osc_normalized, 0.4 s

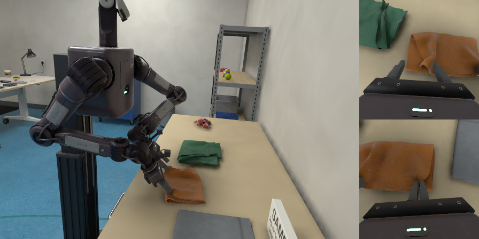R 349 -125 841, 54 19 -82, 34 -94 0, 4. L 306 62 855, 69 13 -71, 19 -98 1, 77. Base. Camera 477 -1002 1417, -11 95 -29, 99 13 6

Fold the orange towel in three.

[0.000, 0.002, 0.000, 0.000, 0.000, 0.000, 0.95, -0.118, -0.013, 0.026, 0.022, -0.071, -0.001, -0.19, 0.000, 0.000, 0.000]
